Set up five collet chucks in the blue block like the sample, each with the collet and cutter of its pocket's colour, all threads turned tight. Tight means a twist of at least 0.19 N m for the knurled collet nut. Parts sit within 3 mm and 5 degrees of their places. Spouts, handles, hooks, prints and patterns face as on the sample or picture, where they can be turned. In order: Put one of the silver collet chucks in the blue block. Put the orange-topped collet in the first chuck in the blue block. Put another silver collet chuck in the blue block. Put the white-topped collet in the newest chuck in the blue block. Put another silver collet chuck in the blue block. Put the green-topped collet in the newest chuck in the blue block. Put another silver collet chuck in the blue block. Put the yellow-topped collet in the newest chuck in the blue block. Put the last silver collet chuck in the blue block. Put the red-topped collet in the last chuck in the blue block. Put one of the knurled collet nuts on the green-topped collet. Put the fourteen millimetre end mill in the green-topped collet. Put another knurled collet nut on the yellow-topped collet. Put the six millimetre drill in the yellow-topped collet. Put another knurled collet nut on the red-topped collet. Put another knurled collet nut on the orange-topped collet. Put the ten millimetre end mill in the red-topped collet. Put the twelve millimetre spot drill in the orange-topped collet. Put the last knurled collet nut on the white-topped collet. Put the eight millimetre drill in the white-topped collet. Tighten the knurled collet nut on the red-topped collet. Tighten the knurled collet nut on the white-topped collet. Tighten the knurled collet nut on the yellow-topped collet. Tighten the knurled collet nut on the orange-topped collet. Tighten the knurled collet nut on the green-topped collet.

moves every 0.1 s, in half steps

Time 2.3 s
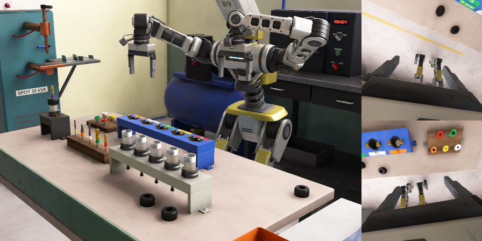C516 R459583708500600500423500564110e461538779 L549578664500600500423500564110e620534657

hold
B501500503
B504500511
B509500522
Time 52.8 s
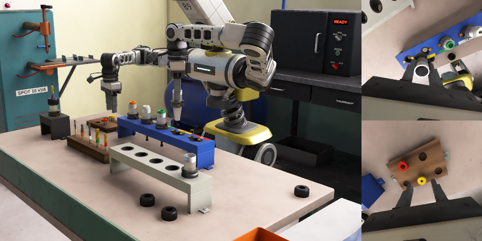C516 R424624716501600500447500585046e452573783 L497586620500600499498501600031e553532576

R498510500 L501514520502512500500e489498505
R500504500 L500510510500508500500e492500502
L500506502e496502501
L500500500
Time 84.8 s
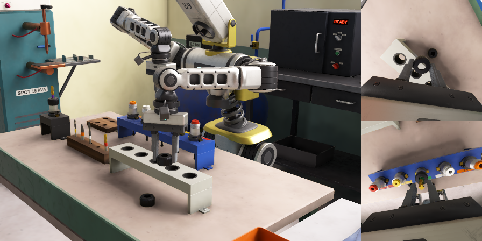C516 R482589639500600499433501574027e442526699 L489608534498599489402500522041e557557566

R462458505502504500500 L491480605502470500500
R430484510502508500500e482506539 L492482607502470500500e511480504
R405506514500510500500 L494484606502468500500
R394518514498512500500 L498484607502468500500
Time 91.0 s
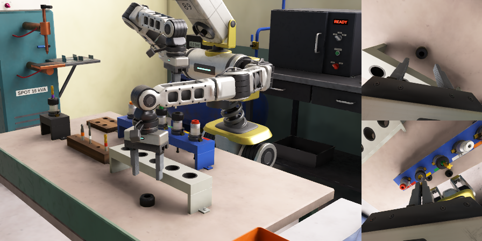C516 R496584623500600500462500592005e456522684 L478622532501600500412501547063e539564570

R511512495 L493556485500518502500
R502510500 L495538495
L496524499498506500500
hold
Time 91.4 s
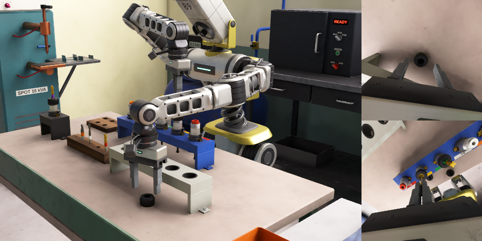C516 R497585623500600500462500592005e457522683 L477630531500600500416500554063e536569571

L498504500
hold
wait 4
R500508498 L502510501
R500516498 L504520501
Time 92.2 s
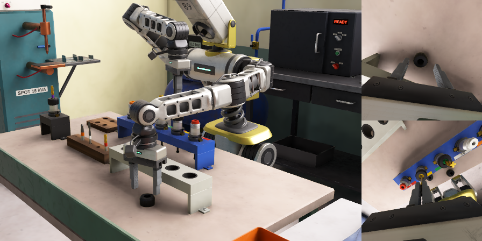C516 R497586623500600500462500592005e457523682 L477631531500600500416500554063e536570571

R500522500 L506532501
R500522500 L504538501
R500522500 L500532502
R500524500 L500520500500500500460
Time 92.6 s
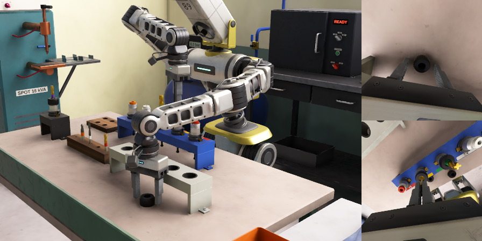C516 R497590623500600500462500592005e456524681 L478638531500600500416501554063e537573571

R500524500 L500508500500500502460
R500522500 L500504500500500502460
R500522500e503500497
R500522500e503500497
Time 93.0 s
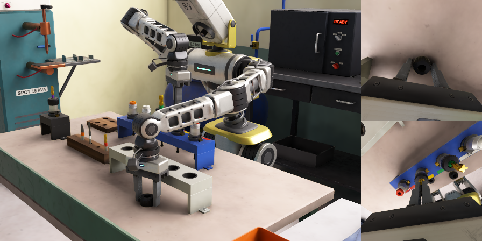C516 R497596623500600500462500592005e456526680 L478639531500600500416500554040e537574571

R500518500 L500500500500500500460
R500514500
R500508500
hold
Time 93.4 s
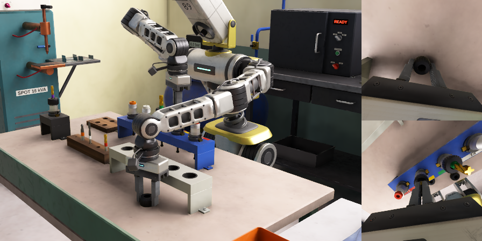C516 R497598623500600500462500592005e456526680 L478639531500600500416500554040e537574571

hold
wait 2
R500500500500500500516 L500486500500498500500
L500468500500494500500
R500498500 L501436504500484500500
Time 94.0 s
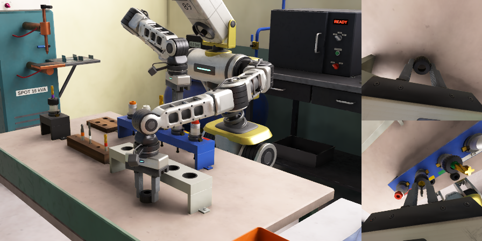C516 R497598623500600500462500592021e456526680 L478634531500600500414500551040e538572571

R500496502 L504412509502474500500
R500494502 L508402519500466500500
R500492500 L513406528500464500500
R500482500 L517416539500462498500e537454491
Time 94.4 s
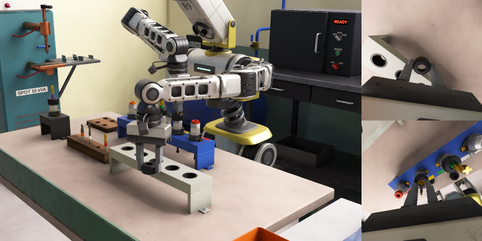C516 R497597623500600500462500592021e456526680 L480614536500600500404500528040e543563569

R500470500500500500540 L521428548502462500500e543456492
R500454500500500500540 L526442560502462500500
R502444501500498500534 L532454567502462500500
R511460514498490500500 L533468572502462500500
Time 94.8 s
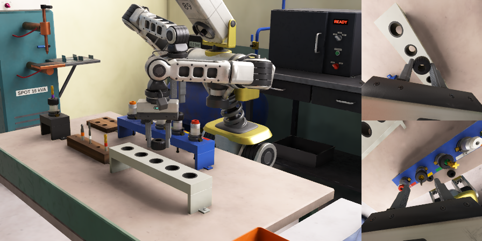C516 R497587623500600499461501592063e457523682 L486603549500600500400500500040e554555567

R522486526495482503500 L532478577500462500500
R533516536493474504500 L534486578500462500500
R535534537493470504500 L534490578502462500500
R532544534493470504500 L534492578502462500500
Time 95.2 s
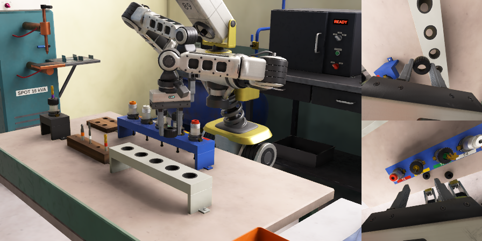C516 R504591630498600494444504582063e456522684 L493600565500600500404500473040e564553566

R527548529493470504500e501502498 L533494579502462500500
R522554524493468504500e503504493 L535492580502462500500
R517558519493468506500 L535492582502462500500
R514562515493466506500 L536492584502462500500e522482505
